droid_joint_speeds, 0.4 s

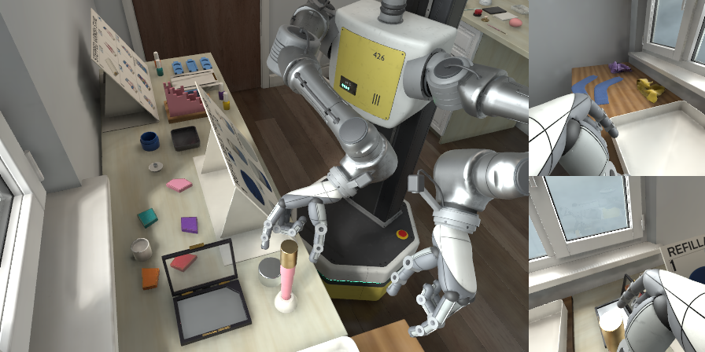R joints 112 -6 -82 44 -124 89 -31, 685 280 945, 59 33 -74, 50 -87 1, 52, tips 11 4 134, 16 98 136, 7 47 79, -11 43 71. L joints 63 97 -51 102 -116 67 -75, 645 499 980, 50 -24 -83, -43 -90 0, 35, tips 13 -15 134, 16 -86 136, 7 -47 80, -11 -44 71. Torso joints 555. Base. Camera 1007 582 1558, -47 -55 -69, -76 66 0

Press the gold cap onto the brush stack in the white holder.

[0.05, 0.12, 0.01, 0.24, 0.05, 0.11, 0.09, 0.48, 0.000, 0.000, 0.000, 0.000, 0.000, 0.000, 0.000, 0.000, 0.003, 0.000, 0.000, 0.000, 0.00, 0.00, 0.00, 0.00, 0.00, 0.00, 0.00, 0.66, 0.000, 0.000, 0.000, 0.000, 0.000, 0.000, 0.000, 0.000, 0.000, 0.000, 0.000, 0.000, 0.000, 0.000, 0.000, 0.000]
